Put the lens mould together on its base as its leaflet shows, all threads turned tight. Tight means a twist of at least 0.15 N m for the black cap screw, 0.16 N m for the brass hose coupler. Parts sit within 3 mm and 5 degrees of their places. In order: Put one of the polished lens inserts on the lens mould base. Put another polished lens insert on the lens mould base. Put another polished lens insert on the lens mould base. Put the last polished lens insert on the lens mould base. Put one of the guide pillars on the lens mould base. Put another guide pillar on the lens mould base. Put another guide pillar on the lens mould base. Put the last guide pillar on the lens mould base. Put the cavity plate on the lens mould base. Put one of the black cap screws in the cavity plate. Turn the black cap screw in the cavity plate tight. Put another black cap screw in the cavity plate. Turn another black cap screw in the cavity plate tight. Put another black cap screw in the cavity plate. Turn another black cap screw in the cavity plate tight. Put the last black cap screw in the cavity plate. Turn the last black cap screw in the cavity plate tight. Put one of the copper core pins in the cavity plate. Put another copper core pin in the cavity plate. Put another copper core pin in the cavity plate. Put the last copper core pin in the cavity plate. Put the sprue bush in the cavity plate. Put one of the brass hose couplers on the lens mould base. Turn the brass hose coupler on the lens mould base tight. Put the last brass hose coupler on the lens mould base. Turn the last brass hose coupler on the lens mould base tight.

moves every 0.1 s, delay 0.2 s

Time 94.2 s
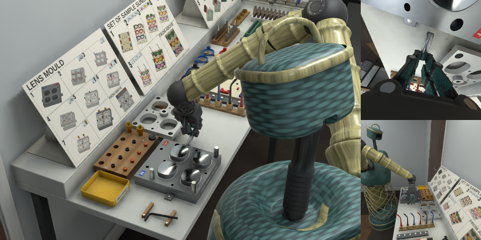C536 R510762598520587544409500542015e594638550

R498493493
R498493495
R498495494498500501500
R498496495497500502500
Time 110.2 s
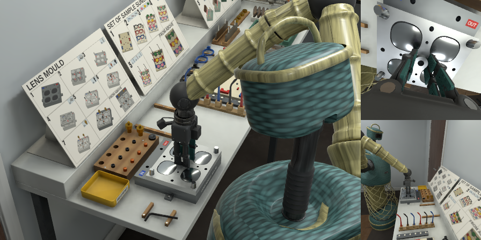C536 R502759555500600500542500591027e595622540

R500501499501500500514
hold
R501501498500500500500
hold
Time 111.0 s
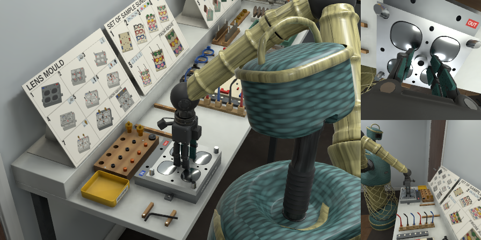C536 R503759555500600500541500591042e595622540

hold
R497486501
R491475505
R478480516e487512508
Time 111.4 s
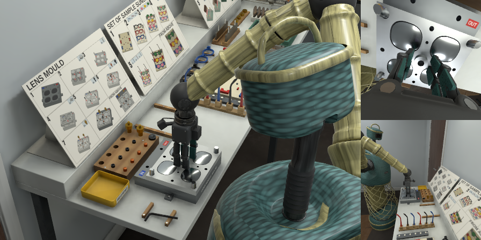C536 R502759555500600500541500591042e595622540

R464494526500500500480e471524516
R457502533e462530518
R456502533e459531516
R457499531e459532514
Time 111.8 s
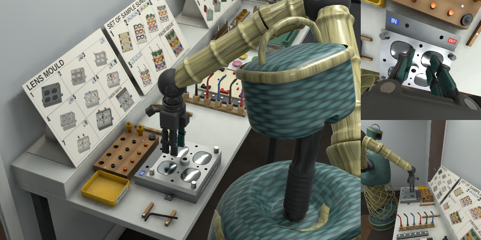C536 R491752564500600500542500591030e592623541

R457499531e458532513
R457501532e457534512
R460504530e457536510
R467509524e462537509
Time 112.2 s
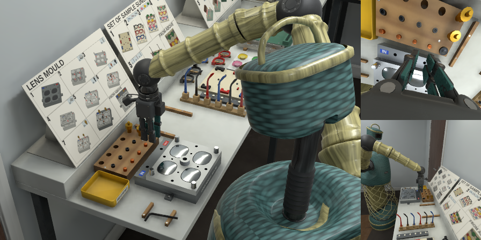C536 R472752578501600499542500591022e577633545

R476515517
R488521509
R496522502
R501515499
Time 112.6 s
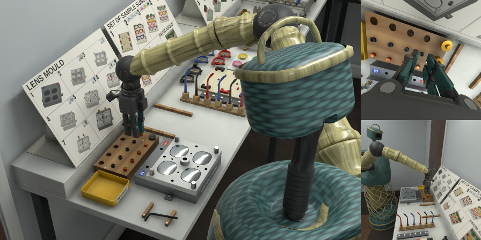C536 R459756588500600499542501591022e564643547

R501505498
hold
hold
hold
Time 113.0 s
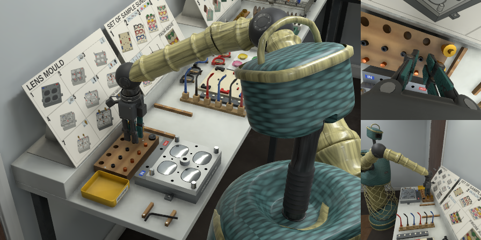C536 R459761588500600500542500591022e561646548

hold
hold
R500507499
R501513500500500500478
R501511500
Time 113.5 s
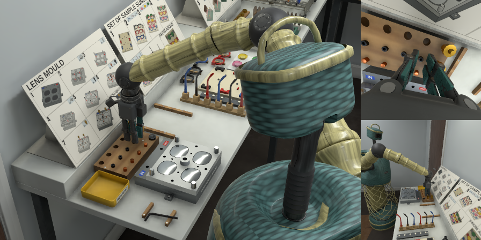C536 R459761588500600500542500591022e561646548

hold
R500501498
hold
hold
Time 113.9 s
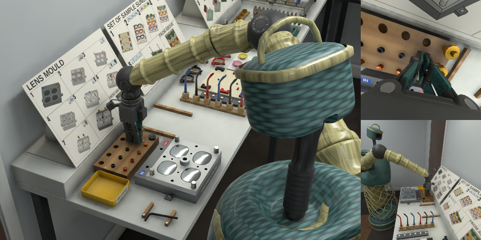C536 R459765588500600500542500591004e560648549

hold
R501489499
R501476499500497500500e500504502
R501465499500485500500e505503503
R503464499500471500500e508505505
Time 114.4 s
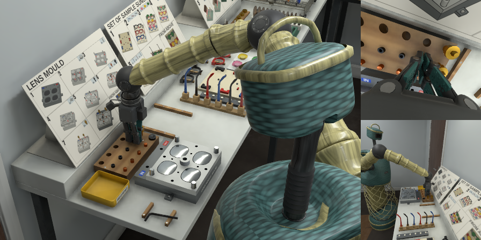C536 R459763588500600500542500591003e561647548

R509470498500461500500e515507508
R517479495500456500500e520511511
R526488494500453500500e526513512
R531495492500452500500e530515513
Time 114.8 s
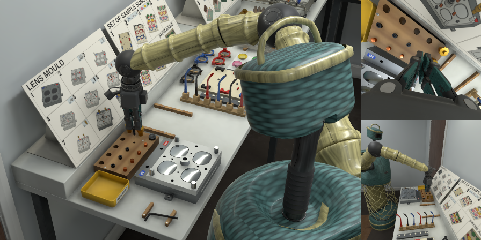C536 R460749588500600500505500600003e568643549

R534499491500452499500e532516513
R536500491500452499500e532518513
R536500491500451499500e533518511
R536500491499451500500e532518510
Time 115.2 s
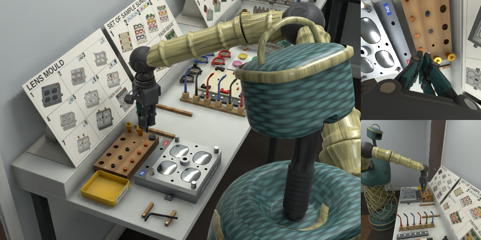C536 R473746585500600501438499579003e584644553

R536501491499452500500e531518508
R535501490500452500500e531519507
R535501490500451499500e530519506
R535500491500451499500e529518505
